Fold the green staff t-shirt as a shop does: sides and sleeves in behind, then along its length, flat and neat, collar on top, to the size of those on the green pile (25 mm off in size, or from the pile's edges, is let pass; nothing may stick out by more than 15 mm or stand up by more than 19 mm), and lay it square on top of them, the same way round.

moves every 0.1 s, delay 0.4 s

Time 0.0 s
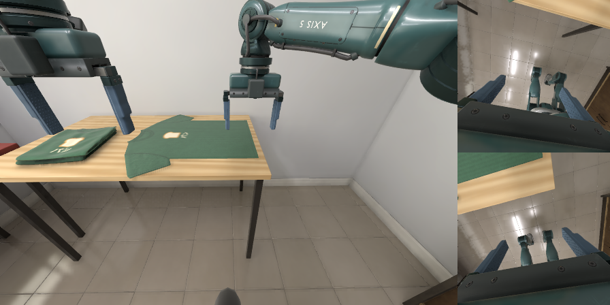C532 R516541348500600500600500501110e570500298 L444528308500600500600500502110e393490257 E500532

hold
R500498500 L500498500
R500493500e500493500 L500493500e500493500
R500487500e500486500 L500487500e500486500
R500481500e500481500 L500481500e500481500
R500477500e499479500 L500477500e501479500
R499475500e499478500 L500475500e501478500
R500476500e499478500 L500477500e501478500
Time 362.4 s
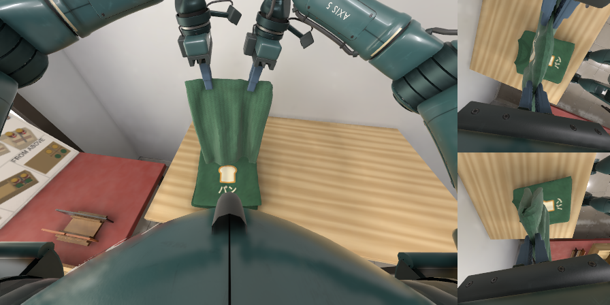C550 R517555359481598508500508400007e583528311 L490554356511599509500509400007e423516308 E500550

R499500506502500500500 L499500506
R498500509502500500500 L499501509502500500500
R498500510502500500500 L498501510503500500500
R499500512503500500500 L498500512503499500500
R499500513504499500500 L498500513503499500500
R498500513504500500500 L498501514504500500500
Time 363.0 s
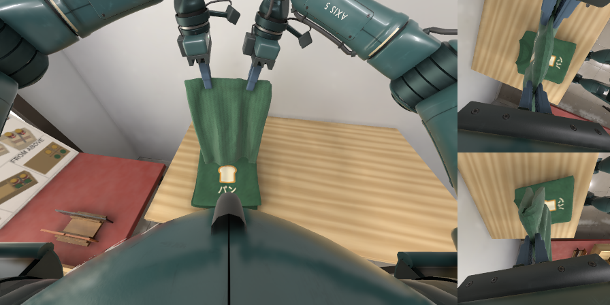C550 R517556361481598510500510401007e582528311 L489554358511599510500510400007e423517308 E500550

R498500514504500500500 L498501514504500500500
R498500516504500500500 L498500515504500500500
R498501517504500500500 L498501517505500500500
R498501518505500500500 L497501518505500500500
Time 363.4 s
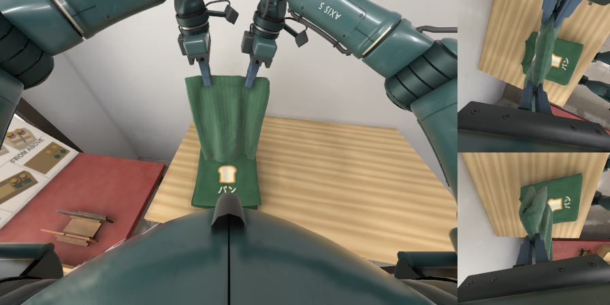C550 R516556365481597514501514401007e580528312 L489555362511598514501514401007e424517309 E500550

R499501518505500500500 L497501518505500500500
R499501519505500500500 L498501519505499500500
R498501519505500500500 L498502519505499501500
R499501519505500500500 L498502519505500501500
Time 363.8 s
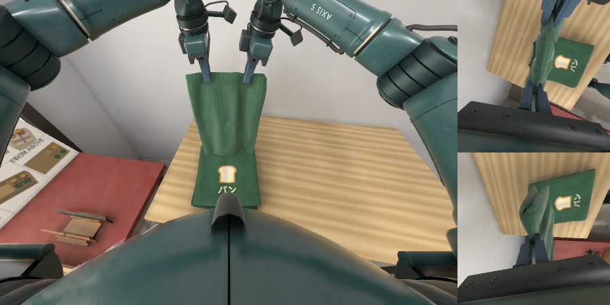C550 R515556372481596519500520402007e577527313 L488555369511597520500520402007e426518310 E500550

R499501520505500500500 L499501520505500500500e508499501
R499502521506500500500 L499501520506500500500
R499502522507499500500 L499501521506500500500
R500503522506500500500 L499503523506500500500
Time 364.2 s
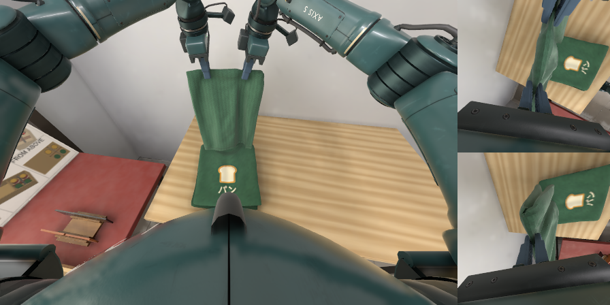C550 R514556381481595527500527404007e573527313 L487556379510596528500528404007e428519310 E500550

R500503523506500500500 L500503523507500500500
R500503522506500500500 L499503521507499500500
R500503520506500500500 L499503519506499500500
R501504516505500500500 L499504517504500500500
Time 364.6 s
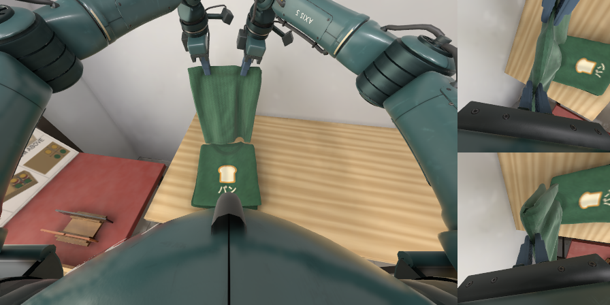C549 R514557390481592534501534406007e568527314 L487557387510593534500534406007e432520311 E500550

R500505513504500500500 L500504513503500500500
R500505509 L500505509
R500505505 L500506505502500500500
R500506503 L500507503
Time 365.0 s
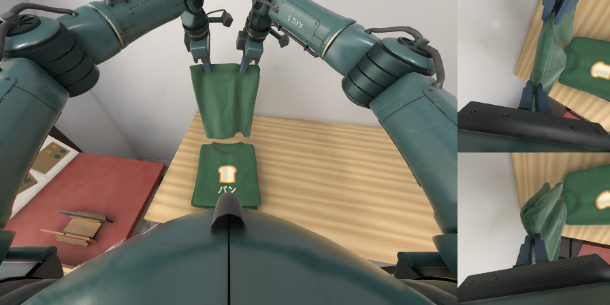C550 R514559400481589542500543410007e563528315 L487558397511590543500543410007e437522313 E500550

R500508502 L500508502
R500509502 L500508502
R500509502 L500509502
R500509501 L500509501
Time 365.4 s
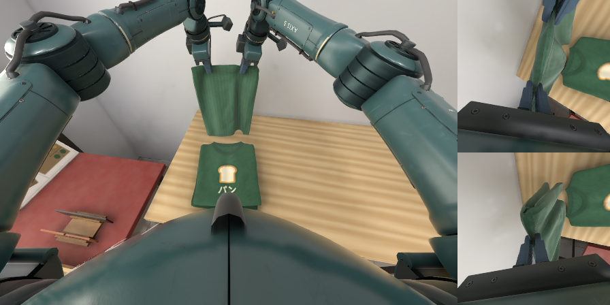C550 R514562404481588544500545411007e560529315 L487561401511588546500546411007e440524313 E500550

R500509501 L500509501
R500508501 L499508501
R500507500 L500507500500500501500
R500507500 L500507500
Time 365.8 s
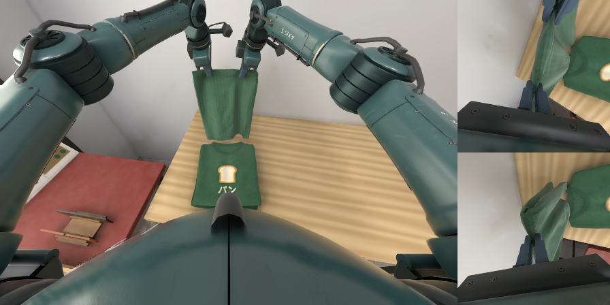C550 R514566404481588544500545411007e559531315 L487565402511588546500546411007e440526313 E500550

R501505500 L500506500
hold
R500501500
hold
